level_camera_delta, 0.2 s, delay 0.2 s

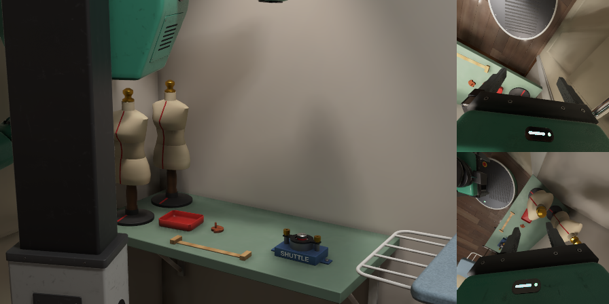R -251 215 1776, 0 100 -1, -29 1 96, 56. L -339 461 1567, 0 100 0, -99 0 17, 110. Base. Camera 659, 0 25 97, 100 -1 0

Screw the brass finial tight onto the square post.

R501493498500500500500 L500500500500500500500
